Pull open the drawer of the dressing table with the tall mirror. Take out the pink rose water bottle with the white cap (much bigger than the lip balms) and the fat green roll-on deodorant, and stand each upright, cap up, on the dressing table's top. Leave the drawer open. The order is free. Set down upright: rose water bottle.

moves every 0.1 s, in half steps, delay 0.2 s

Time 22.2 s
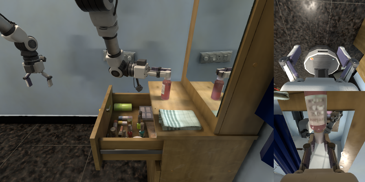C529 R535561395596500474526500596023e473493372 L377593425500600500600500500096e360484370

hold
hold
R497496497
R483494500
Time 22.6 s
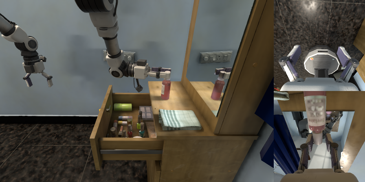C529 R535562395596500474526501596046e473493372 L377593425500600499600500500096e360484370

R460492508
R446498517502500506500
R450510520503498520500
R461520522502498531500
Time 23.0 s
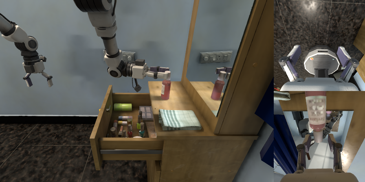C529 R533562396596500474526501596048e471493372 L377593425500600500600500500096e360484370

R475526519504498537500
R479530520505496539500
R481530519503496539500
R479530518503496539500
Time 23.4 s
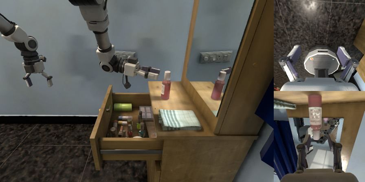C529 R524566401595518475525503597048e466488374 L377593425500600499600500500096e360484370

R477530519506496540500
R477530519506496540500
R479532520506496540500
R481532517505496539500
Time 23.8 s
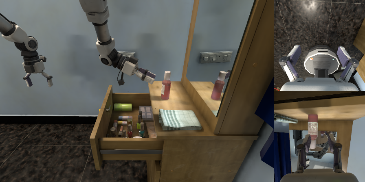C529 R520572405588543479520507598048e467482374 L377593425500600499600500500096e360484370

R481532517505496539500
R478530516506496540500
R477530514506496540500
R477530512508494540500
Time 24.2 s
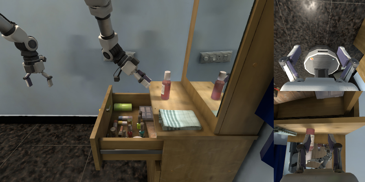C529 R516580409573566482516509598048e469478374 L377593425500600499600500500096e360484370

R479532512509494537500
R476530510509494537500
R475532509509494539500
R474530505509494539500
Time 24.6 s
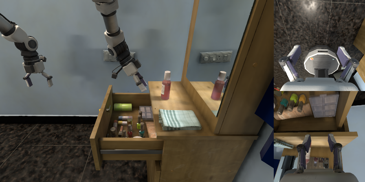C529 R511586412553584488510508599048e474476373 L377593425500600499600500500096e360484370

R473532503511494538500
R472532499511494538500
R470532498513492538500
R469530496514492535500
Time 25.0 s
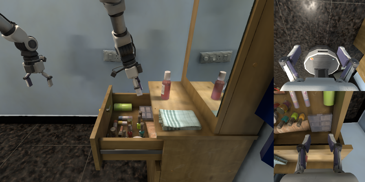C529 R506593414529596496504503600048e479477372 L377593425500600500600500500096e360484370

R469526496514494533500
R469524496515496531500
R469522496514496529500
R471522497516496526500
